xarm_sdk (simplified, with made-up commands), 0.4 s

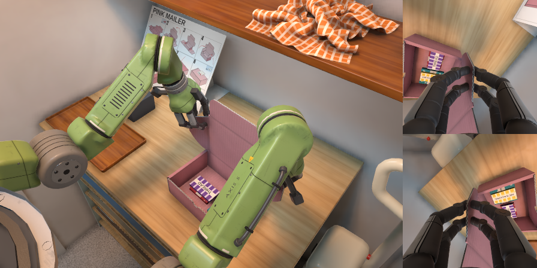R 581 -161 991, 36 10 -93, -82 51 -26, 0, tips 18 -6 145, 18 7 145, -18 6 146, -18 -7 146. L 603 108 992, 34 -16 -93, 89 37 26, 0, tips 18 7 147, 18 -6 145, -18 -7 146, -18 6 146. Base. Camera 146 -325 1580, 51 48 -71, 68 -73 0
right.set_servo_cartesian([580.9, -160.8, 991.3, -164.3, 15.2, -117.8])
right.set_gripper_position(0)
right.move_thumb(18.5, -5.7, 145.5)
right.move_index(18.4, 6.9, 144.8)
right.move_middle(-18.4, 6.0, 145.7)
right.move_ring(-18.4, -6.6, 145.8)
left.set_servo_cartesian([602.7, 108.3, 992.2, 164.2, 15.4, 108.1])
left.set_gripper_position(0)
left.move_thumb(18.4, 6.8, 146.5)
left.move_index(18.4, -5.7, 145.3)
left.move_middle(-18.4, -6.6, 145.6)
left.move_ring(-18.4, 6.2, 145.7)
base.move(0.0, 0.0, 0.0)

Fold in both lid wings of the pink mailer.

right.set_servo_cartesian([569.9, -146.4, 991.2, -174.6, 15.7, -160.1])
right.move_thumb(18.4, 19.4, 129.8)
right.move_index(18.4, -26.1, 122.7)
right.move_middle(-18.4, -30.5, 119.3)
right.move_ring(-18.4, 30.1, 119.4)
left.set_servo_cartesian([589.0, 96.0, 992.5, 174.2, 15.8, 149.7])
left.move_thumb(18.4, -21.2, 127.5)
left.move_index(18.4, 29.4, 120.8)
left.move_middle(-18.4, 29.9, 119.3)
left.move_ring(-18.4, -29.4, 120.8)
base.move(0.0, 0.1, 0.0)
